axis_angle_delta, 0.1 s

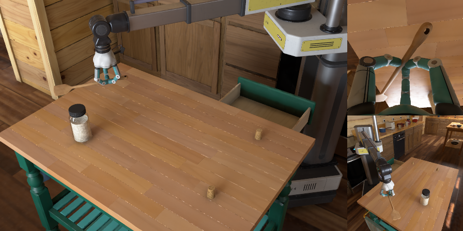R 894 210 955, -1 0 -100, -15 99 0, 5, tips 0 -17 132, 5 4 132, -5 5 132. Camera 799 1568 1791, -10 -79 -60, -99 14 -2

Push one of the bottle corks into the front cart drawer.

position: 0.0 0.0 2.8; gripper: 1.1; thumb: 0.0 1.9 -1.4; index: -2.2 -1.4 -2.4; middle: 2.2 -1.4 -2.4
